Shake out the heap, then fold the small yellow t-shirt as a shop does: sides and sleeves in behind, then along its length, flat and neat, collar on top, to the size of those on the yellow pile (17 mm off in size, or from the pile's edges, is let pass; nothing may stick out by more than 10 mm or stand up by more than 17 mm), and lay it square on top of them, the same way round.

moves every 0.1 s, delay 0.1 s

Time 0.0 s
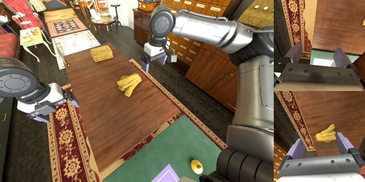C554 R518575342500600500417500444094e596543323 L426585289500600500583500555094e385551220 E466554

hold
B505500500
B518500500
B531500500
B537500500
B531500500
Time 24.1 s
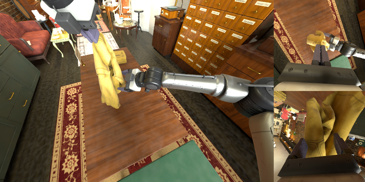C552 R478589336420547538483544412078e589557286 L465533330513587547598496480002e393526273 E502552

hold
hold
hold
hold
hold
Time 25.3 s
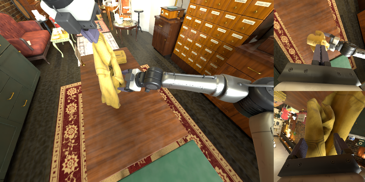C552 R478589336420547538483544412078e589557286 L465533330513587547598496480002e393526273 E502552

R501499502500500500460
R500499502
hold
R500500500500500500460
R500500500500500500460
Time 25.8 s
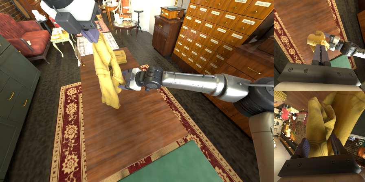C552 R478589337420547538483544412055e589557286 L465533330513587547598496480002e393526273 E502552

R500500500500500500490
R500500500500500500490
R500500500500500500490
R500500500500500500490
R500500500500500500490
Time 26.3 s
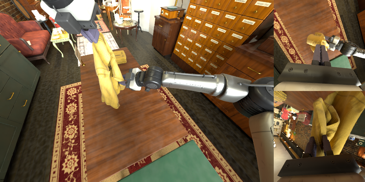C552 R478589337420547538483544412025e589557286 L465533330513587547598496480002e393526273 E502552

R500500500500500500490
R500500500500500500493
R500500500500500500493
R500500500500500500493
hold
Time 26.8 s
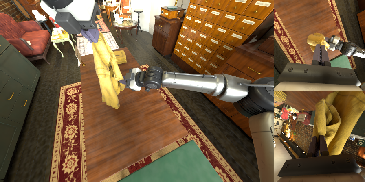C552 R478589337420547538483544412004e589557286 L465533330513587547598496480002e393526273 E502552

hold
hold
hold
hold
hold
hold
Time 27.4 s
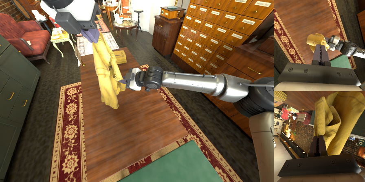C552 R478589337420547538483544412004e589557286 L465533330513587547598496480002e393526273 E502552

hold
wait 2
R500498500 L500498500
R500493500e500491500 L500493500e500491498
R500486500e500484500 L500486500e500483498
R500479500e500478500 L500478500e500478499
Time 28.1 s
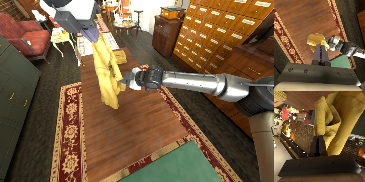C552 R478589337420547538483544412004e589557286 L465532330513587547598496480002e393525273 E502552

R500474501e500476500 L500474500e501477500
R500473500e500475500 L500473500e502476500
R500476500e500477500 L500476500e501477500
R500480500e500479500 L500479500e500479500
R500480500e500479500 L500480500e500479500
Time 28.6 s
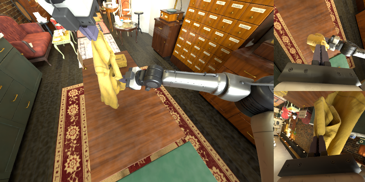C552 R478587337420547538483544412004e589556286 L465531330513587547598496480002e393525273 E502552

R500479500e500479500 L500479500e500479500
R500479500e500479500 L500479500e500479500
R500479500e500479500 L500479500e500479500
R500480500e500480500 L500480500e500479500
R500479500e500479500 L500479500e500479500
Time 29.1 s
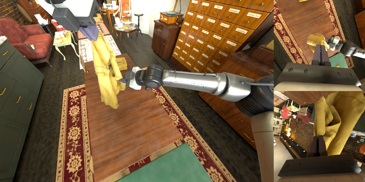C552 R478587337420547538483544412004e589556286 L465531330513587547598496480002e393525273 E502552

R500480500e500480500 L500480500e500479500
R500484500e500482501 L500484500e498481501
R500492500e500489501 L500492500e498488501
hold
hold
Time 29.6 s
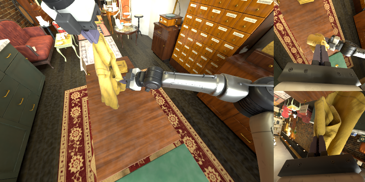C552 R478590337420547538483544412004e589557286 L465534330513587547598496480002e393526273 E502552

hold
hold
hold
L500499500
hold
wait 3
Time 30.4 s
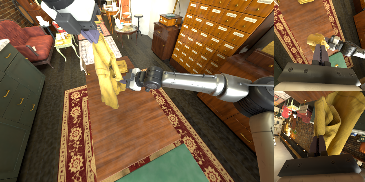C552 R478589337420547538483544412004e589557286 L465533330513587547598496480002e393526273 E502552

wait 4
R501500501500499498500 L501501499
R502499501500498497500 L501503497499501500500
R503498502501496495500 L502506495498501501500
R504497502501495494500 L502507494497501501500
R505497502501494492500 L504509493497501501500
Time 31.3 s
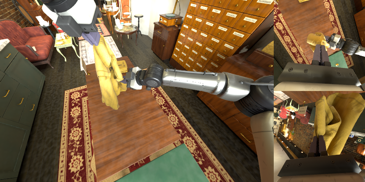C552 R479589337422552535490545411004e589556286 L466535328513589545598496479002e393526273 E502552

R505497502501493491500 L504511491496501501500
R506496503502491489500 L505513489495502502500
R507496503502490488500 L505514488495502502500
R508496503502490487500e494495501 L506515488495502502500
R508496503502490487500e492492501 L506515488495502502500
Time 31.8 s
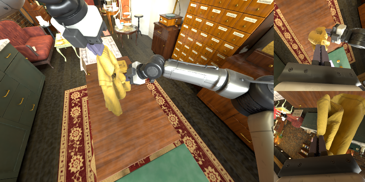C552 R482587339429565525513547413004e587556287 L468542322511592537597498477002e393528275 E502552

R508495504502490487500e491491501 L506515487495502502500
R509495504502490487500 L506514487495502502500
R509495504502490487500 L506514487494502502500
R509496504502490487500 L505515488494502502500
R508495504502490487500 L505515488495503502500
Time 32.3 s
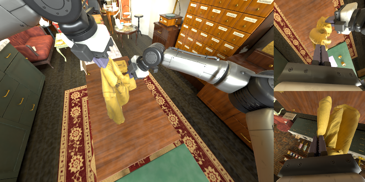C552 R487585341442580516539544419004e582552287 L471549316509596528596499473002e394529276 E502552

R508495503502490487500 L506515488495503502500
R509495504502490487500 L506514487495502502500e502501502
R509496504502490487500 L506515487495502502500e502501502
R509495504502490487500 L505514488495502502500e502502502
R508495504502490487500 L505515488495502502500
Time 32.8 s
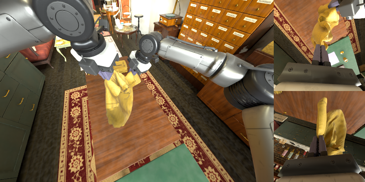C552 R492582342459591509562535430004e575547288 L474557309507598520595500469002e395531278 E502552

R509495505502491487500 L506514488495502502500
R509495505502491487500 L506514487495502502500
R510495505502490487500e485488499 L505514487494502502500
R509495504502490487500 L505515487494502502500
R509494504502490487500 L506515488495502502500
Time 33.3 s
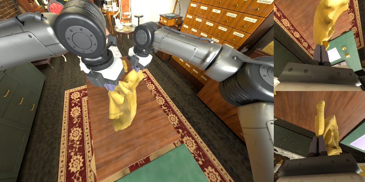C552 R496580345480598507580521443004e567542288 L477565303503599510594500466002e397533280 E502552

R509495505502490487500 L506515488495502501500
R509494505502491488500 L505513489495502501500
R507495504502492489500 L504511490496502501500
R507496503501493491500 L504509492497502501500
R505497503501494493500 L503508493497501501500
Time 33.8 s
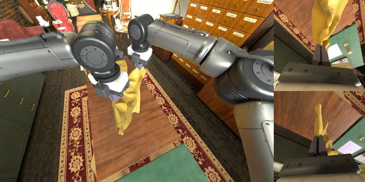C552 R501577347499600508590505457004e561539288 L479571297501600503593500462002e399535282 E502552

R504497502501496495500 L502506494497501501500
R503498502501497496500 L502504496
R502499501 L501502498
hold
L500500500
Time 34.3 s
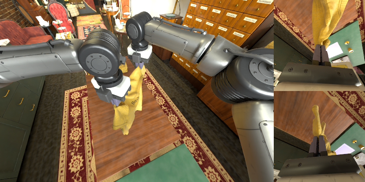C552 R502576348504600509592500461004e559538287 L480573296500600500592500461002e400536283 E502552

hold
hold
hold
hold
hold
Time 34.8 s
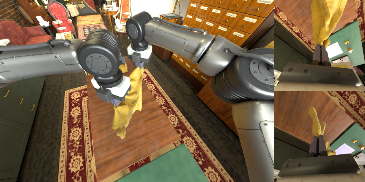C552 R502576348504599509592500461004e559538287 L480573296500600500592500461002e400536283 E502552

hold
hold
hold
hold
hold
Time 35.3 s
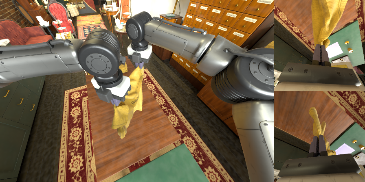C552 R502576348504600509592500461004e559538287 L480573296500600500592500461002e400536283 E502552

hold
hold
hold
hold
hold
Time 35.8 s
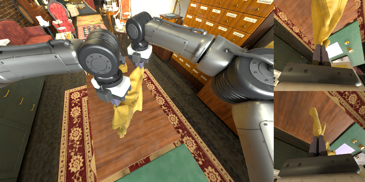C552 R502576348504600509592500461004e559538287 L480573296500600500592500461002e400536283 E502552

hold
hold
hold
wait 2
R501500502 L499500498
R503496502 L501496495
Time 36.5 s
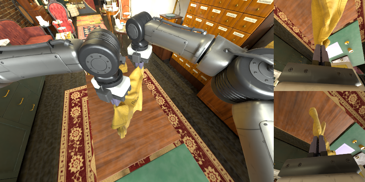C552 R502576348504600509592500461004e559538287 L480573296500600500592500461002e399536283 E502552

R514476497e508486494 L512476491
R520461493e513478489 L520462490
R499492502e494496498 L498493501e499495497
R473533512e472519510 L472532512e474519497
R487515502 L487513503
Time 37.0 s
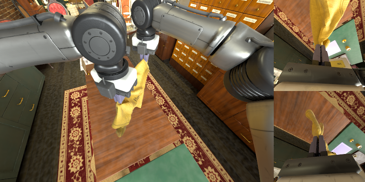C552 R504570348504599509592500461004e556537287 L481568294500600500592500461002e398534282 E502552

R520472490 L520471491
R514486499 L514488498
R479532511e476518508 L479533510
R470540506 L472537507499500501500
R497510498 L498509498
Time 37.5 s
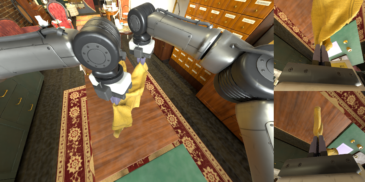C552 R500576350504600509592500461004e555539288 L477574296500600500592500462002e397537282 E502552

R517494498 L517494496
R510496499
hold
R497500499
hold
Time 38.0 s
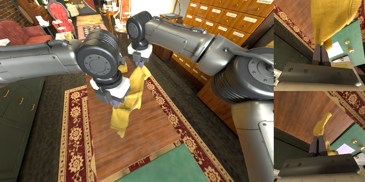C552 R502576349504600509592500461004e559538287 L479573294500600500592500461002e399536283 E502552

hold
hold
B500500503
B500500512
B500500527
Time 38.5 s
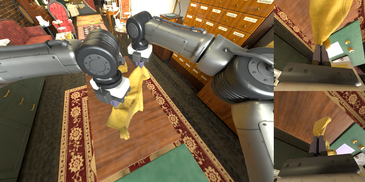C552 R502576349504599509592500461004e558538288 L479573294500600500592500461002e399536282 E502552

B500500542
B500500556
B500500565
B500500573
B500500576
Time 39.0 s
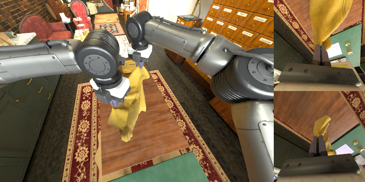C552 R502576349504600509592500461004e556538289 L479573294500600500592500461002e397536280 E502552

B500500577
B500500574
B500500567
B500500558
B500500545
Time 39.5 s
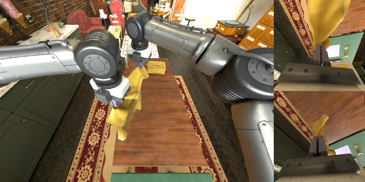C552 R502576349504600509592500461004e558538287 L479573294500600500592500461002e399536283 E502552

R501500500 B500500531
B500500516
hold
hold
hold
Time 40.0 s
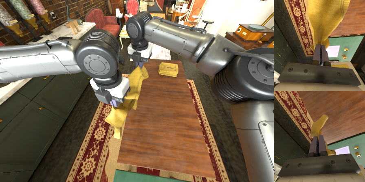C552 R502576349504599509592500461004e559538287 L479573294500600500592500461002e399536283 E502552

hold
hold
E497501
E479505
E449512
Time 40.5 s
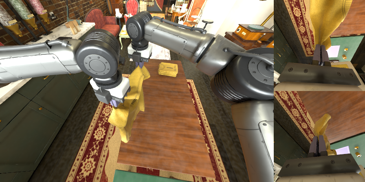C552 R502576349504600509592500462004e558538288 L479573294500600500592500462002e399536282 E502552

E420519
E407522
E416519
E444513
hold
